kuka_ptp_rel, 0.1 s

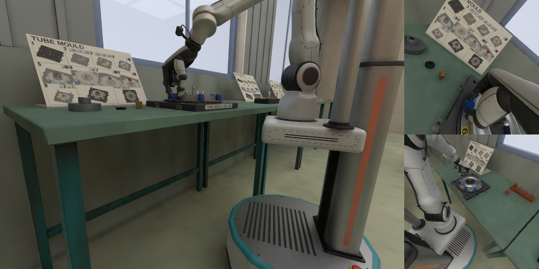R joints -30 1 120 -56 48 65, 553 190 881, 0 0 -100, 95 -31 0, 9, tips 19 45 176, 23 85 178, 9 64 89, -14 61 79, -31 60 72. Torso joints 378. Base. Camera 161 920 888, 33 -92 -21, -94 -34 3

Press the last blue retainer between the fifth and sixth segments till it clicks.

PTP_REL {A1 -0.02, A2 -0.11, A3 -0.15, A4 0.13, A5 0.24, A6 -0.31}
GRIP(0.0)
SET_thumb({thumb_x -3.4, thumb_y -17.2, thumb_z 6.5})
SET_index({index_x -2.7, index_y 15.5, index_z 6.9})
